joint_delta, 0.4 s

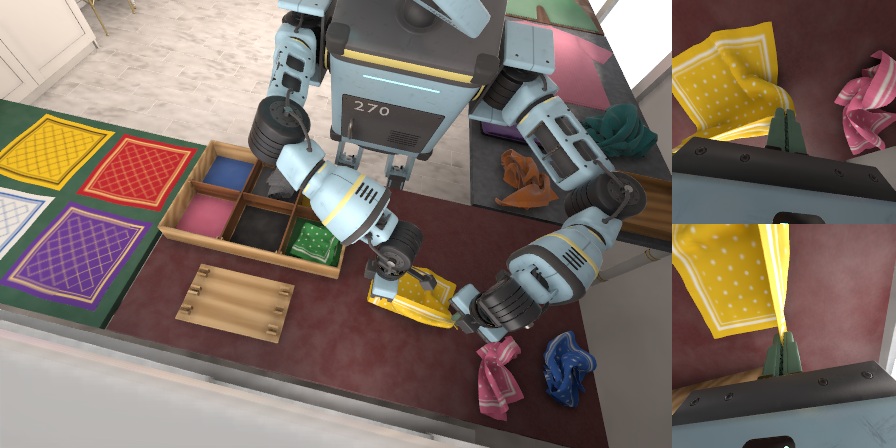R joints 115 -3 -111 71 95 -69 -16, 522 63 91, 9 1 -100, 100 -2 9, 2. L joints 102 41 -91 82 88 -87 4, 542 264 89, -11 0 -99, 61 79 -7, 2. Torso joints 447. Base. Camera 785 -43 793, -51 -4 -86, -22 97 9

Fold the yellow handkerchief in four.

R519516484617444524615498 L491555498615462527528498
